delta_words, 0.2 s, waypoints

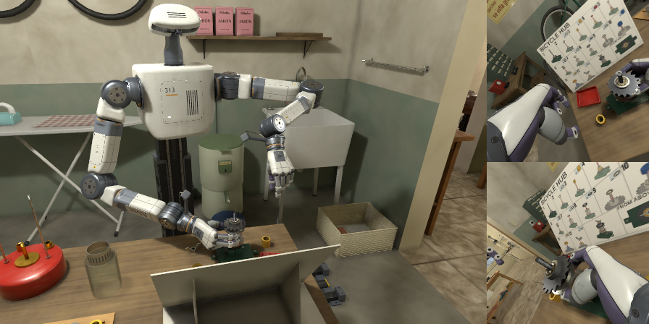R -19 613 814, 92 23 33, 31 11 -94, 33, tips 11 20 124, 24 66 126, 7 69 126, -10 43 56, -22 42 51. L 114 494 886, 0 100 0, -23 0 97, 28, tips 15 -17 124, 16 -76 125, 6 -44 74, -10 -40 66, -22 -39 60. Base. Camera 1470, 1 40 92, 100 -1 0

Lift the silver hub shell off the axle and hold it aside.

R left 1 down 3 tipleft 1 close 15t503518496i498489497m499490497r500500500l500500500 L away 1 open 1t500500500i500500500m500500500r500500500l500500500 B500500500
